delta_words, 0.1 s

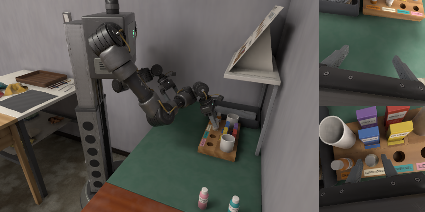R 314 592 974, 45 87 -17, -34 0 -94, 46. L 103 545 1169, 55 75 -36, -54 0 -84, 110. Base. Camera 668, 1 45 89, 100 -1 0

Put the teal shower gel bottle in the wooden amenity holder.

R left 7 up 27 away 3 tipnear 1 tipright 2 L right 0
